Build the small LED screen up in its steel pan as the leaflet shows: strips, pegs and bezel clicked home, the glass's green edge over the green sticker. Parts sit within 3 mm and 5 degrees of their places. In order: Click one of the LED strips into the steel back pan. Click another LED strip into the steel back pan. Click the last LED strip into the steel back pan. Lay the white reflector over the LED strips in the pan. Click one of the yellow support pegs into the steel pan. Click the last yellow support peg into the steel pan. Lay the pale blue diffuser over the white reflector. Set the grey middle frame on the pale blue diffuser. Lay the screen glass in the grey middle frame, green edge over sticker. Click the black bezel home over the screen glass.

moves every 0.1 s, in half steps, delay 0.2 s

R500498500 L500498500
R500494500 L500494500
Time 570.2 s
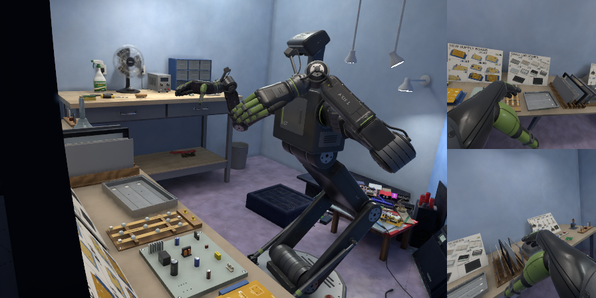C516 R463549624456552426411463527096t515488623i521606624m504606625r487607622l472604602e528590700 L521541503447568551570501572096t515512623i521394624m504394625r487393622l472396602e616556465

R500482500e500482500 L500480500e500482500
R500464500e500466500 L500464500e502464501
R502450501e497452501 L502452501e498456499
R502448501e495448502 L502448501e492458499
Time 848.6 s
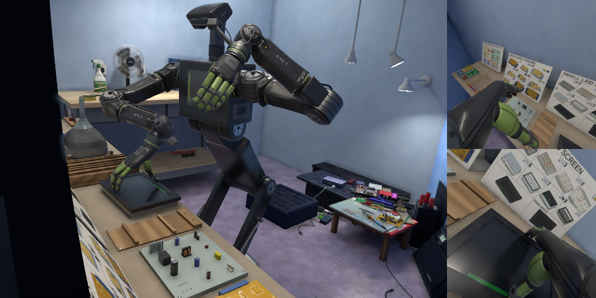C516 R432613518499600499422499437096t515474614i521621613m504626611r487626609l470622587e393554583 L487528468445584500499499600096t515512623i521394624m504394625r487393622l472396602e576533497

hold
R499492502t500499499i500502498m500501499r500501499l500501499
R500464504498500504500t500495495i500505496m500504496r500505496l499503496
R501436509494500509500
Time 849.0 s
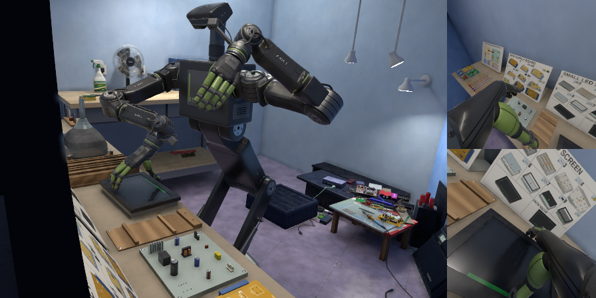C516 R432613518499600499422499437096t515468611i521625611m504626612r487626609l470622587e393554583 L487528468445584500499499600096t515512623i521394624m504394625r487393622l472396602e576533497

R505426515488498514500
R506430517484500517500t500499499e499464487
R506434517483500521500
R506440517485500520500
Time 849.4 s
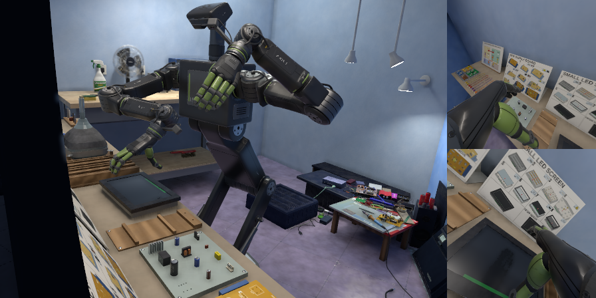C516 R432600520491599493423489437096t515464606i521630607m504630608r487631605l470623586e392550582 L487528468445584500499499600096t515512623i521394624m504394625r487393622l472396602e576533497

R504464512491500511500
R500486504
hold
hold
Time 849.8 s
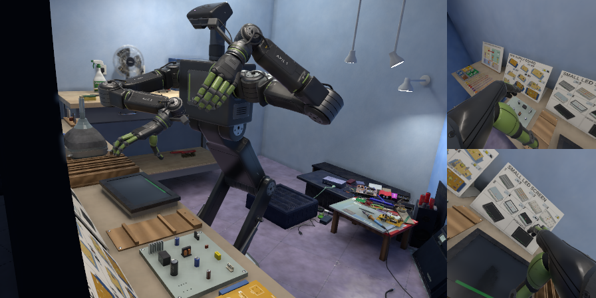C516 R433590522481597484425475439096t515464606i521630607m504630608r487631605l470623586e393544579 L488528468445584500499499600096t515512623i521394624m504394625r487393622l472396602e576532497

hold
hold
hold
hold
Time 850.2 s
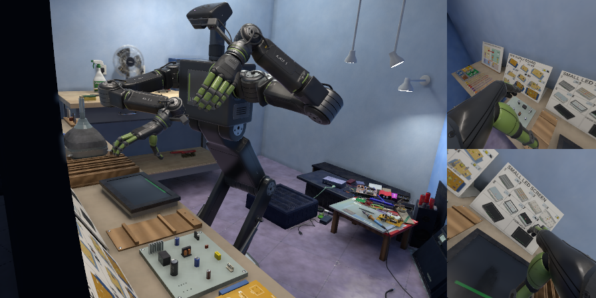C516 R433590522481597484425475439096t515464606i521630607m504630608r487631605l470623586e393544579 L487528468445584500499499600096t515512623i521394624m504394625r487393622l472396602e576532497

hold
hold
hold
hold
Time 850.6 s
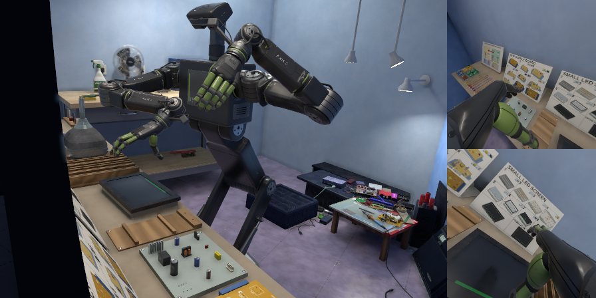C516 R433590522481597484425475439096t515464606i521630607m504630608r487631605l470623586e393544579 L487528468445584500499499600096t515512623i521394624m504394625r487393622l472396602e576532497

done
